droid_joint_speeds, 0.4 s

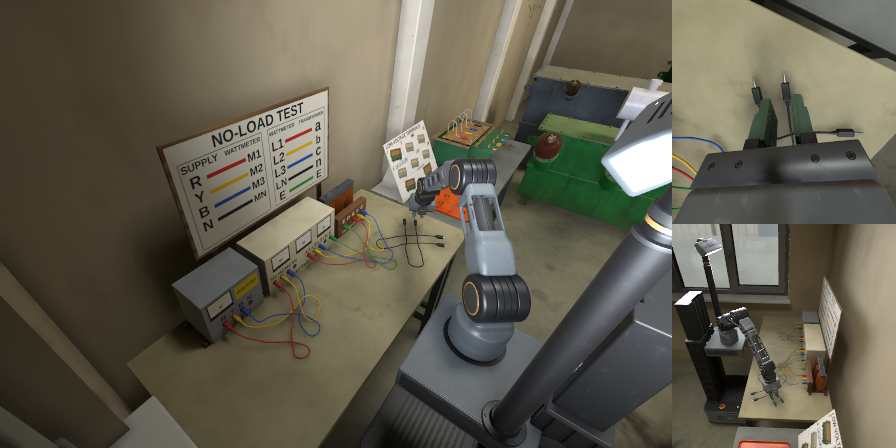R joints 50 51 81 -6 26 13, 447 -473 70, 21 -32 -93, -85 -53 -1, 22. Torso joints 509. Base. Camera 67 616 872, 47 -63 -62, -79 -61 2

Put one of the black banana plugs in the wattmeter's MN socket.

[0.00, 0.02, -0.01, -0.02, -0.01, 0.05, 0.77, 0.000, 0.000, 0.000, 0.000]
